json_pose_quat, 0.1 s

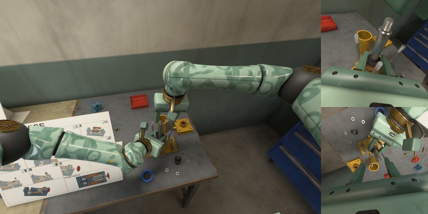R 467 -115 219, 14 13 -98, 9 99 14, 56. L 479 -97 102, 62 -62 -48, -71 -70 0, 36. Base. Head -13 44. Camera 127 -18 621, 71 -16 -69, -22 -98 0
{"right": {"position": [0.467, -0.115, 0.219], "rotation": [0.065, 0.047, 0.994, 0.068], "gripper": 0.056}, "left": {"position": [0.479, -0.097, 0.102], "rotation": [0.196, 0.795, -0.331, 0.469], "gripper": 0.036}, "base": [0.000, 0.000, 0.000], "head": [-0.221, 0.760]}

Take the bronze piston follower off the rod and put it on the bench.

{"right": {"position": [0.459, -0.123, 0.212], "rotation": [0.114, -0.154, 0.978, 0.079]}, "left": {"position": [0.478, -0.097, 0.102], "gripper": 0.000}}
